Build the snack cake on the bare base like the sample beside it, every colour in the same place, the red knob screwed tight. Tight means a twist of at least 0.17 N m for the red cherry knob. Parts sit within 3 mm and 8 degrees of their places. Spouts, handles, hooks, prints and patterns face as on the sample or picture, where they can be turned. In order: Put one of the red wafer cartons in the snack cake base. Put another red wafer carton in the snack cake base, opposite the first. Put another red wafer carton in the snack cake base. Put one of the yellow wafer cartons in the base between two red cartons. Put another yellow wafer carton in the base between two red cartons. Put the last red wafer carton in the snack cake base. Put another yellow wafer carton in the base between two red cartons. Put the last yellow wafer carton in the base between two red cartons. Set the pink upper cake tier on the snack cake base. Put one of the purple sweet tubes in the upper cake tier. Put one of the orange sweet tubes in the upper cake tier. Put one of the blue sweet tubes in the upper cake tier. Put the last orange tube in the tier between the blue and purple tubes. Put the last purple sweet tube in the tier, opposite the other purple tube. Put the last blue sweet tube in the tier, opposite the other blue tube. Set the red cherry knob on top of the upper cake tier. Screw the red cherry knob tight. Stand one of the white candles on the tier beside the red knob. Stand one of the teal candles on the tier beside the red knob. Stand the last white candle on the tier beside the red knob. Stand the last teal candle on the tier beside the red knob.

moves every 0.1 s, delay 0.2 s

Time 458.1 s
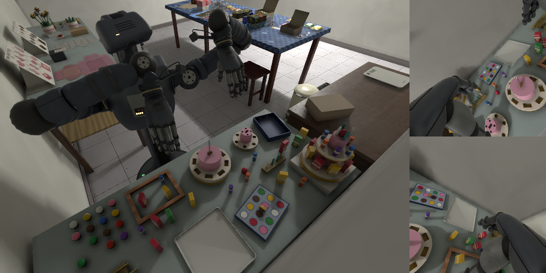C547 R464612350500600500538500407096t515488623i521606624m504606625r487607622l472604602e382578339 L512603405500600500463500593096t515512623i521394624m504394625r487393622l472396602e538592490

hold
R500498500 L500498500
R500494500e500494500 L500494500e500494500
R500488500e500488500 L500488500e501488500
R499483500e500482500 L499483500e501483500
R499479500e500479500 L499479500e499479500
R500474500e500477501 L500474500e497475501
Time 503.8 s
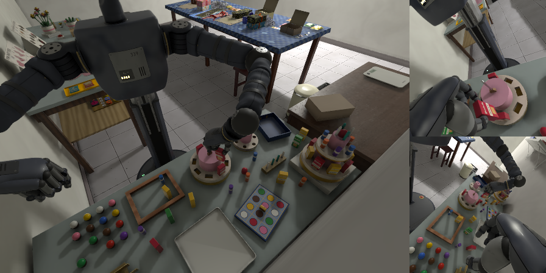C547 R404600298500600500583500556025t515519625i515574625m506543574r490540566l479539559e337585332 L497640356508600500580493440016t515475624i515433625m507455563r490457556l478458551e539584408

L465531504501512499500
L478536503500510499500
L489531502500506500500
L497521501500502500500
L500510501
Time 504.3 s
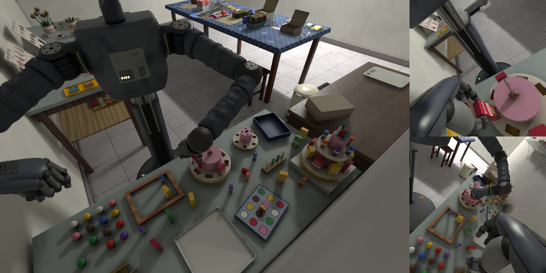C547 R404600298500600500583500556025t515519625i515574625m506543574r490540566l479539559e337585332 L478656358511599499563492423016t515475624i515433625m507455563r490457556l478458551e530593399

hold
hold
hold
hold
L501503499
L501505499
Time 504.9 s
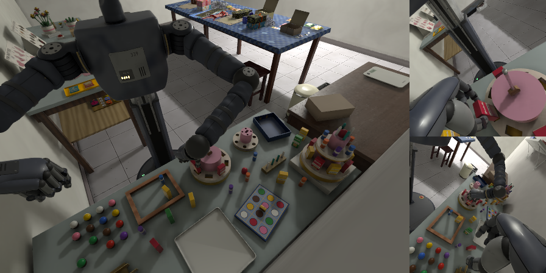C547 R404600298500600500583500556025t515519625i515574625m506543574r490540566l479539559e337585332 L478660359511599499563492423016t515475624i515433625m507455563r490457556l478458551e529594399

L500505500
L499503500
L498502501
L498501501499500502500
L501501502499500506500
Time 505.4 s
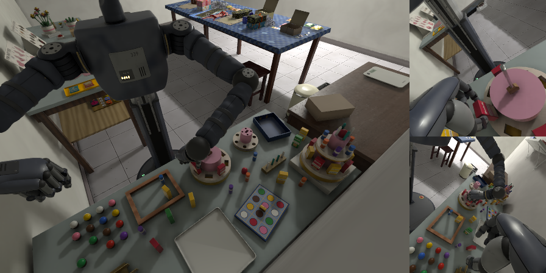C547 R404600298500600500583500556025t515519625i515574625m506543574r490540566l479539559e337585332 L478662358511599499563492423016t515475624i515433625m507455563r490457556l478458551e529595399

L505503502498500509500e508501511
L508505502497500510500
L508505502498500509500
L505503501499500505500
L501501500
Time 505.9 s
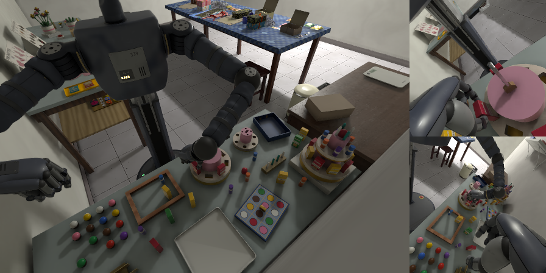C547 R404600298500600500583500556025t515519625i515574625m506543574r490540566l479539559e337585333 L479663359497600496563499423016t515475624i515433625m507455563r490457556l478458551e533597404

hold
hold
L500502500
L501504500
L501505501
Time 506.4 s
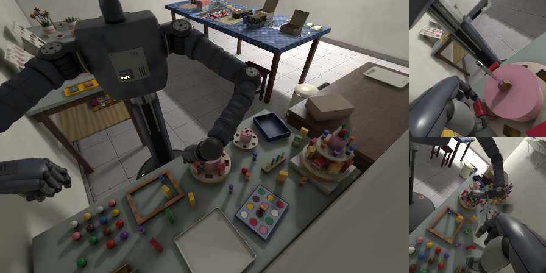C547 R404600298500600500583500556025t515519625i515574625m506543574r490540566l479539559e337585333 L480664359494600495563500423016t515475624i515433625m507455563r490457556l478458551e533597405

L500505500t500491498i501509498
L500503500t500497499i500503499
L500501500t500501500i500499500
Lt500502500i500498500
Lt500503500i500497500
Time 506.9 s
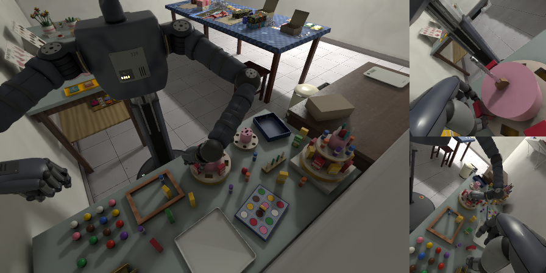C547 R404600298500600500583500556025t515519625i515574625m506543574r490540566l479539559e337585333 L480666359495600496563500423018t515476624i515432625m507455563r490457556l478458551e532598405

L500494500t500504500i500496500
L500487500500499500500
L499483499500494501500t500502500i500497500m500501505r500501502l500501501
L499483497499489501500t500503500i500496500m500502507r500502506l501502505
L500487495499485500500t500503500i500496500m500501508r500502504l500502504
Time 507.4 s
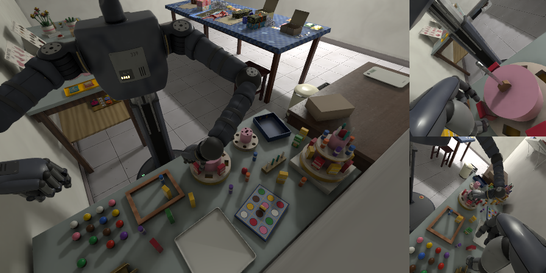C547 R404600298500600500583500556025t515519625i515574625m506543574r490540566l479539559e337585333 L480662359494600495566500425024t515480624i515427625m507455563r490457556l478458551e534597406

L499492492500482500500m500500506r500503504l501502506
L498496491500482501500m500500504r500501505
L499497491499482501500m500500503l501501504e506497508
L499498491499481500500
L499498492499481500500r500500502
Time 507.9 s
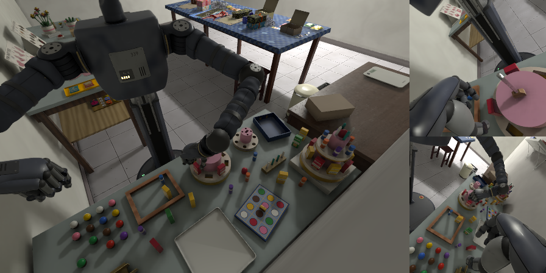C547 R404600298500600500583500556025t515519625i515574625m506543574r490540566l479539559e337585333 L479657354496600493587500450028t515483624i515423625m507457573r490460564l479461558e537595410

L499498492499481501500
L499499492499481501500r500500501
L499499492499482500500
L499499492499482500500
L498499493499481500500e504496506
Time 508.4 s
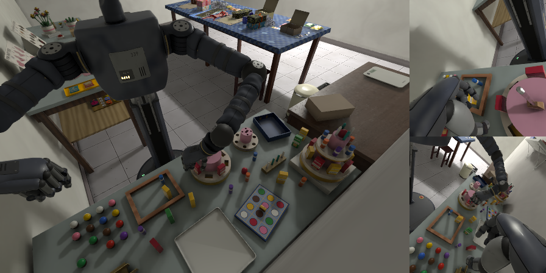C547 R404600298500600500583500556025t515519625i515574625m506543574r490540566l479539559e337585332 L479657349498600490599500485028t515483624i515423625m507457574r490460566l479461559e540595415

L499499493499481500500
L499499493499482500500
L498500493499482500500
L499500492499481500500
L499499492499481500500
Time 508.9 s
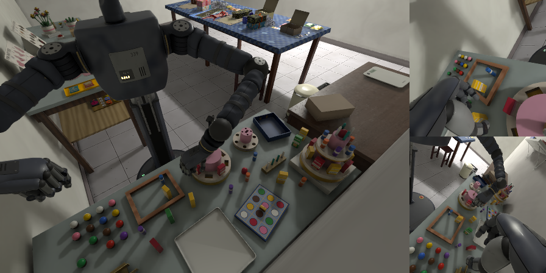C547 R404600298500600500583500556025t515519625i515574625m506543574r490540566l479539559e337585332 L478656346502599489598500517028t515483624i515423625m507457574r490460566l479461559e542594418

L499500493499482499500
L498500494499482499500
L498500493499482500500
L499500493500482500500e500497498
L499500493500481500500
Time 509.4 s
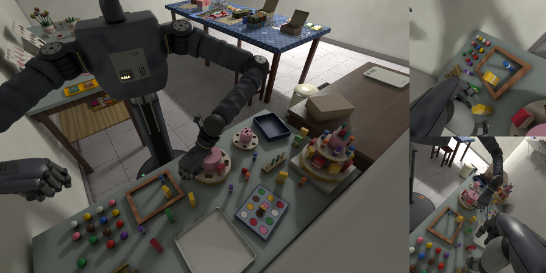C547 R404600298500600500583500556025t515519625i515574625m506543574r490540566l479539559e337585332 L477656341507599489584500554028t515483624i515423625m507457574r490460566l479461559e543593419

L498500492499481499500
L498501493499481499500
L499501492499481500500
L499501492500481500500
L499501492500481499500
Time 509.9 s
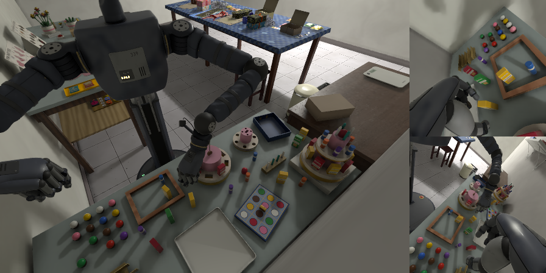C547 R404600298500600500583500556025t515519625i515574625m506543574r490540566l479539559e337585332 L477657337511599491563500578028t515483624i515423625m507457574r490460566l479461559e541594418

L498501492499481499500
L498502492500481499500
L499502492500481499500
L499502492500482499500
L499503491500482499500e488507485
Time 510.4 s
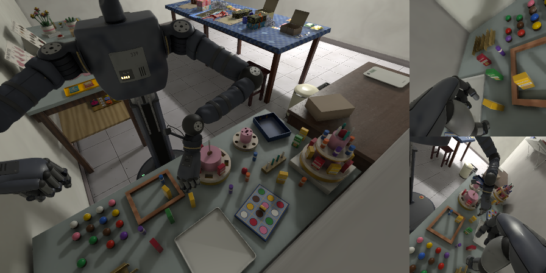C547 R404600298500600500583500556025t515519625i515574625m506543574r490540566l479539559e337585333 L476658332515599496527500596028t515483624i515423625m507457574r490460566l479461559e536602412

L499504491500481499500
L498505492500481499500
L498506492500481499500
L499508493500482499500
L500510495500483499500
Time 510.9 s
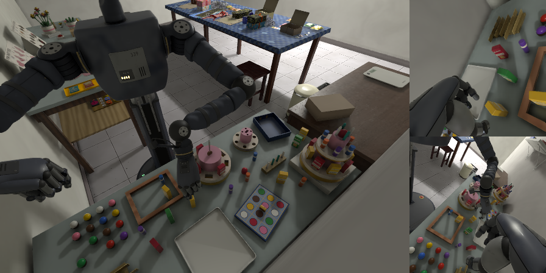C547 R404600298500600500583500556025t515519625i515574625m506543574r490540566l479539559e337585332 L475660328516599501495500600028t515483624i515423625m507457574r490460566l479461559e529606406

L500510497500486499500
L500509498499491499500
L499506500500496499500
hold
L500499500500500500500
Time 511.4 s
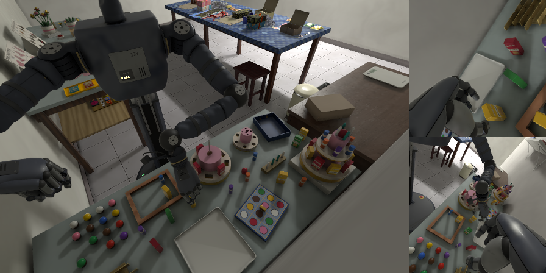C547 R404600298500600500583500556025t515519625i515574625m506543574r490540566l479539559e337585332 L475665326517598505470500595028t515483624i515423625m507457574r490460566l479461559e522612401

L500499500
L500500500
L500503500
L500506500
L500510500
L500512500t500496500i500504500e499502501
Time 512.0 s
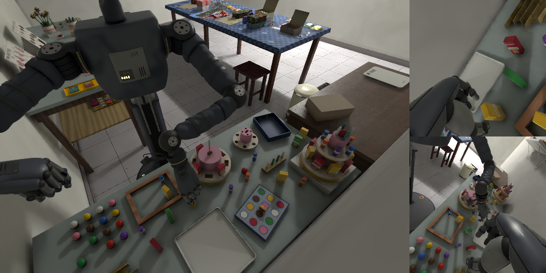C547 R404600298500600500583500556025t515519625i515574625m506543574r490540566l479539559e337585332 L475666326517598505469500595028t515483624i515423625m507457574r490460566l479461559e521613401

L500511500t500495500i500505500e499501500
L500509500
L500506501t500497500i500505500
L500503501t500497500i500505500
Li500505500
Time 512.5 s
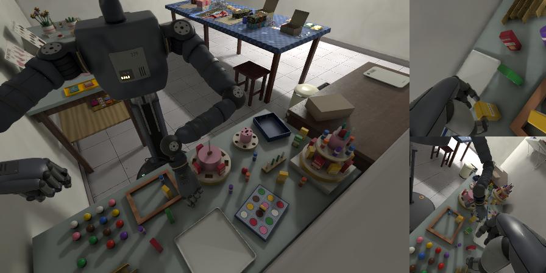C547 R404600298500600500583500556025t515519625i515574625m506543574r490540566l479539559e337585332 L475671326517598505469500595022t515479624i515428625m507457574r490460566l479461559e520614401

Lt500497500i500505500
Lt500501500i500501500
Lt500495499i501505499m500500499r500500499
Lt501490498i502510497m500500497r500500497l500500498
Lt501487498i502512497l501500497
L500499500m500500497r500500497
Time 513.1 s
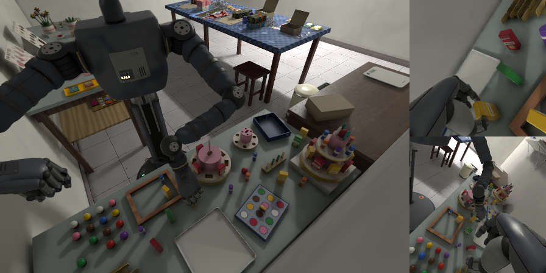C547 R404600298500600500583500556025t515519625i515574625m506543574r490540566l479539559e337585332 L475672326517598505469500595017t515477624i515433625m507457573r490460566l479461559e520614401

L500493500t501487497i501512497m500500497r500500497l501499497
L499486500t501488497m500500497r500500497
L495475503501502499500m500500497r500500497l500500498
L489466508501505499500m500500497r500500497l500500498
L479465517502507498500e502486492
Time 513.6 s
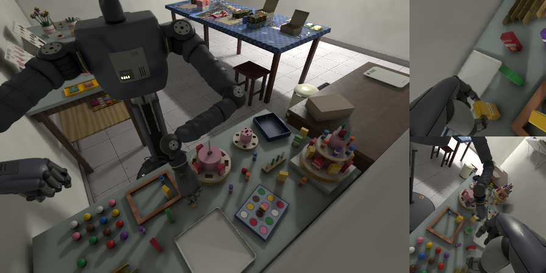C547 R404600298500600500583500556025t515519625i515574625m506543574r490540566l479539559e337585332 L475667327517598506470500595015t515475624i515433625m507456568r490460561l479460555e521612400

L471471526503509497500m500500497r500499498l500499498e498489490
L470480533503510496500e497495493
L474488537503509496500e497500497
L483494535502508497500m500499498r499499499l500499499e500501501
L493498531502507498500e505501506
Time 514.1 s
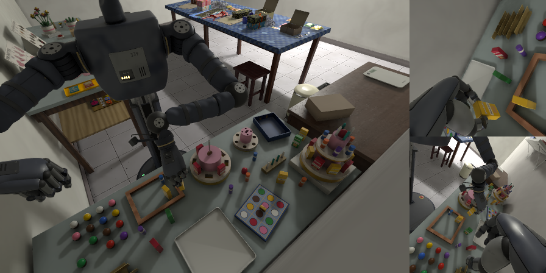C547 R404600298500600500583500556025t515519625i515574625m506543574r490540566l479539559e337585332 L464653338522597506483498599015t515475624i515433625m507456565r491460558l479460552e521608397

L503501533502506497500e511500511
L509503537502507497500r500499499l500499499e516498517
L518505539502508497500
L526507538502508497500
L526510531502507497500
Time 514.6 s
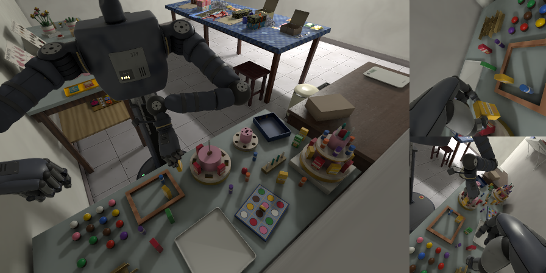C547 R404600298500600500583500556025t515519625i515574625m506543574r490540566l479539559e337585332 L463652359530595505499496600016t515475624i515433625m507455563r490458557l478458551e528607405

L520514521502505498500
L511515510
L503513503
L500508500
hold
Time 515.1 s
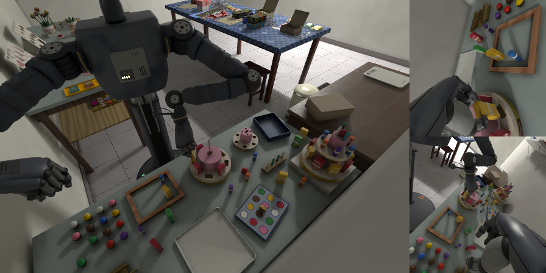C547 R404599298500600500583500556025t515519625i515574625m506543574r490540566l479539559e337585332 L474658371534594504508493599016t515475624i515433625m507455563r490458556l478458551e537607419

hold
hold
L499502500501501499500
L498505500
L499505500501501499500
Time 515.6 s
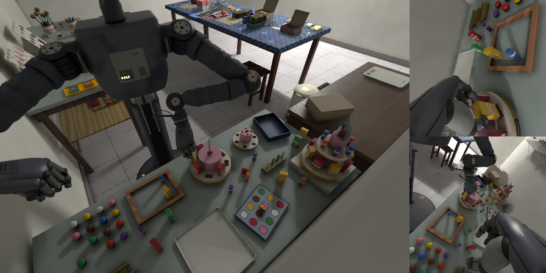C547 R404600298500600500583500556025t515519625i515574625m506543574r490540566l479539559e337585333 L474660371534594504508493599016t515475624i515433625m507455563r490458556l478458551e536607418

L499503500
L498502499500500501500
L499502499499500502500
L502501500498500505500
L505502502496500508500e512492520
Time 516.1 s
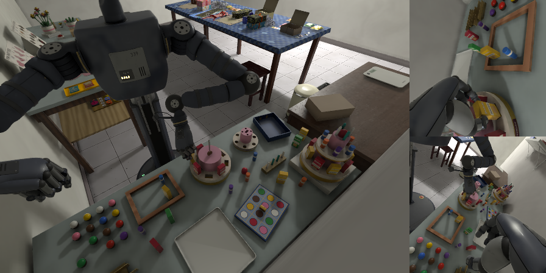C547 R404600298500600500583500556025t515519625i515574625m506543574r490540566l479539559e337585332 L473662371534594505509492599016t515475624i515433625m507455563r490458556l478458551e536608418

L507504504496500510500
L507505504496500509500
L504503502497500506500
hold
L500500500
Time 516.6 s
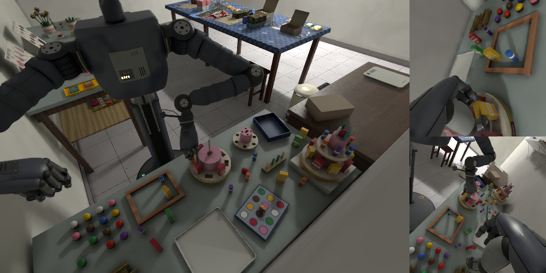C547 R404599298500600500583500556025t515519625i515574625m506543574r490540566l479539559e337585333 L475664372520598499509499600016t515475624i515434625m507455563r490458556l478458551e542605430

hold
hold
L501502500
L501504500
L500505500
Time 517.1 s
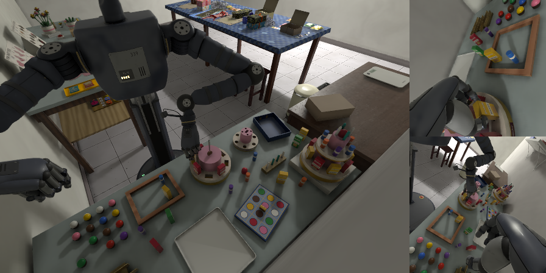C547 R404600298500600500583500556025t515519625i515574625m506543574r490540566l479539559e337585333 L475664372519598498510500600016t515475624i515434625m507455563r490458556l478458551e542605430

L500505500t500491498i501509498r500499500
L500504500t500497499i500503499
Lt500501500i500499500r500501500
Lt500502500i500498500r500501500
L500499500t500503500i500497500
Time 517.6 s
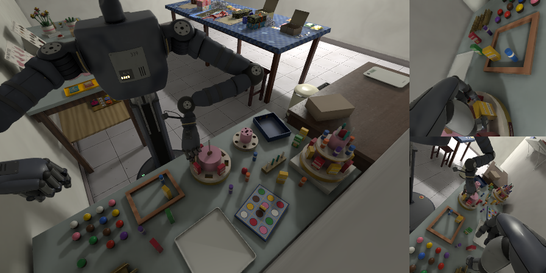C547 R404600298500600500583500556025t515519625i515574625m506543574r490540566l479539559e337585333 L476666372519598498510500600017t515476624i515433625m507455563r490457556l478458551e542606431

L500494500t500504500i500496500
L500486499
L503479495500498501500t500502500i500497500m500501505r500501502l500501501
L507476488501495502500t500503500i500496500m500501506r500501506l501502505
L514479474501491503500i500496500m499500506r500501505l500502504
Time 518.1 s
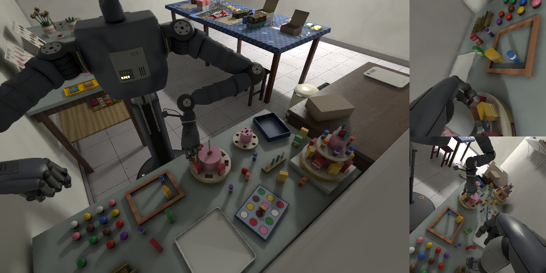C547 R404600298500600500583500556025t515519625i515574625m506543574r490540566l479539559e337585333 L476661371518598498509500600024t515480624i515427625m507456564r490459557l478458551e543604430

L520485461500488504500m499500506l501502504e501488486
L526490456499486505500m500500505r500500502l501502503e500490488
L529493456499485506500m500500504r500500502l501501503e499494490
L532496459498483506500r500500502e498498492
L534498463498483506500r500500502e498498493
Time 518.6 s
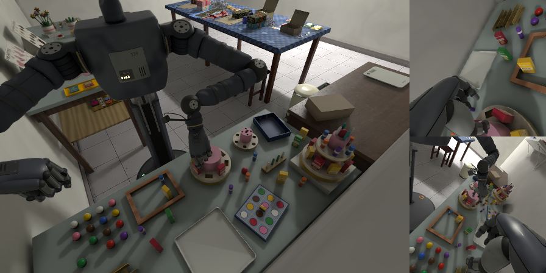C547 R404600298500600500583500556025t515519625i515574625m506543574r490540566l479539559e337585333 L487653350510600502485499599028t515483624i515424625m506456573r490460563l479462557e543598424

L536499468497483506500m500500501r500500502l500500501
L538499472497483506500r500500502
L539500477497483506500l500499501
L541500482496483505500
L544500489495482505500
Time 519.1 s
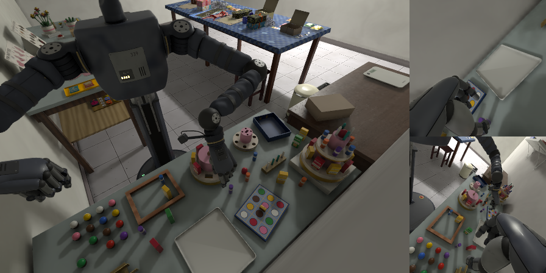C547 R404600298500600500583500556025t515519625i515574625m506543574r490540566l479539559e337585333 L506653332497600500454499589028t515483624i515423625m506456574r490460566l479462559e542598422

L545500495495482505500e505497511
L545501501496483504500e506496513
L545500506495483504500e506497516
L545500512495483504500
L545500516495483503500
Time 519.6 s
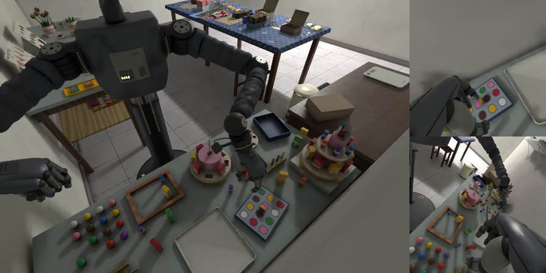C547 R404600298500600500583500556025t515519625i515574625m506543574r490540566l479539559e337585332 L531653329489599489427500568028t515483624i515423625m506456574r490460566l479461559e545597428

L545502521494483503500
L544504526494483503500
L543507529494484502500
L541511530494485502500e504494527
L535517528495487502500
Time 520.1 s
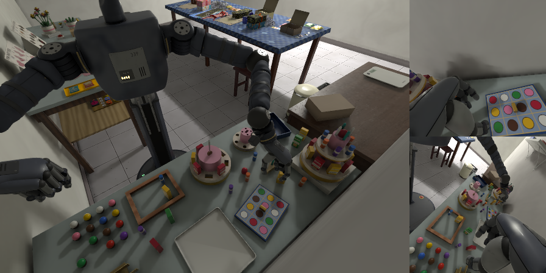C547 R404600298500600500583500556025t515519625i515574625m506543574r490540566l479539559e337585332 L556654340488596474409500542028t515483624i515423625m506456574r490460566l479461559e548596443

L526521523497490501500
L515520514498493500500
L505515505
L501508500500499500500
hold
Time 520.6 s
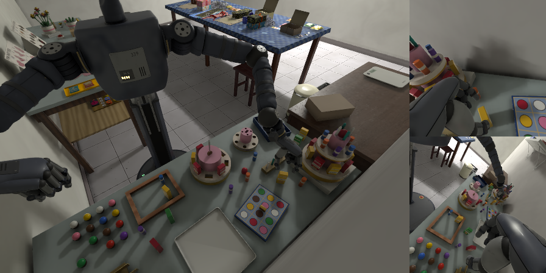C547 R404600298500600500583500556025t515519625i515574625m506543574r490540566l479539559e337585332 L569664350491594467403500526028t515483624i515423625m506456574r490460566l479461559e549596450

L499500500
hold
hold
L500503501
L499506501500499500500
L499510500
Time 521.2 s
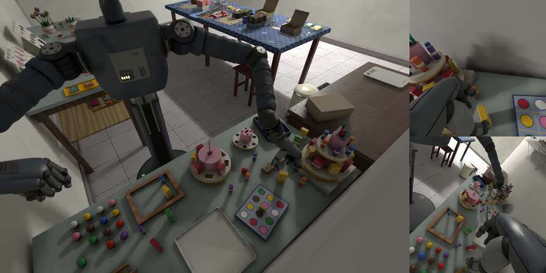C547 R404600298500600500583500556025t515519625i515574625m506543574r490540566l479539559e337585332 L569665350491594467403500526028t515483624i515423625m506456574r490460566l479461559e548597450

L500512500t500496500i500504500
L500511501t500495500i500505500
L500509501
L500505500t500496500i500505500
L500502499i500505500
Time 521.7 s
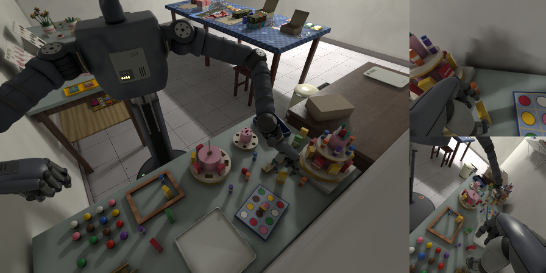C547 R404600298500600500583500556025t515519625i515574625m506543574r490540566l479539559e338585332 L569671350491594467403500525023t515479624i515427625m506456574r490460566l479461559e548600449

L500501500t500497500i500505500
Lt500497500i500505500
Lt501500500i500501500
L500500500t500495499i501505499m500500499r500500499
Lt501490498i502510497m500500497r500500497l500500497
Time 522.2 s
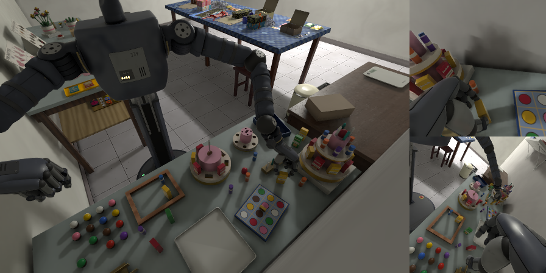C547 R404600298500600500583500556025t515519625i515574625m506543574r490540566l479539559e337585332 L569672350491594467403500525018t515477624i515432626m506456574r490460566l479461559e547600449

Lt501488497i502512496l501500497
L500499500i501511497m500500497r500500497
L500493500t501487497i501511497m500500497r500500497l501499498
L500486500499501500500m500500497l500500498
L498480498499507500500m500500497r500500497l500500498
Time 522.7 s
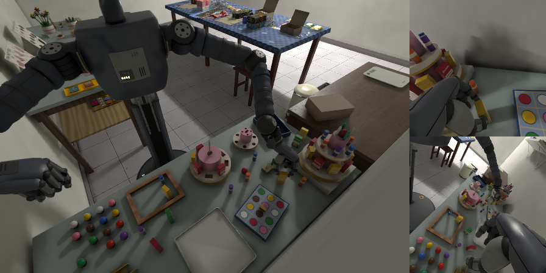C547 R404600298500600500583500556025t515519625i515574625m506543574r490540566l479539559e337585332 L569671350491594467403500525015t515475624i515433625m506456570r490460562l479460556e548600449

L496476496500514500500m500500497r500500497l500500498
L493476494500517501500
L490479492499518501500m500500497r500499498l500499498
L488484491499518501500e503488501
L487487490500518501500
